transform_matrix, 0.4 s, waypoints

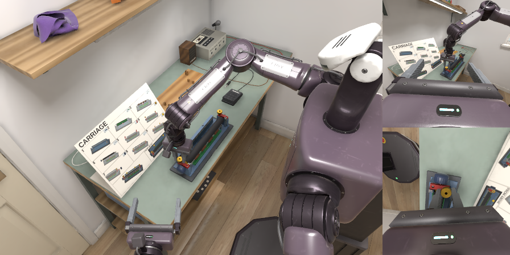R 535 -28 98, 0 0 -100, 99 10 0, 24. L 443 277 334, 36 -93 -10, -93 -36 1, 110. Base. Camera 182 539 1032, 30 -59 -75, -92 -40 -5
right matrix: -0.100 0.995 -0.004 0.535 0.995 0.100 -0.004 -0.028 -0.003 -0.004 -1.000 0.098; gripper: 0.024
left matrix: 0.039 -0.933 0.358 0.443 -0.087 -0.360 -0.929 0.277 0.995 0.006 -0.095 0.334; gripper: 0.110
base: 0.000 0.000 0.000

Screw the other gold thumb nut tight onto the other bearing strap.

right matrix: 0.681 0.732 -0.006 0.536 0.732 -0.681 0.001 -0.028 -0.003 -0.005 -1.000 0.098; gripper: 0.000
left matrix: 0.039 -0.933 0.358 0.442 -0.087 -0.360 -0.929 0.277 0.995 0.005 -0.095 0.334
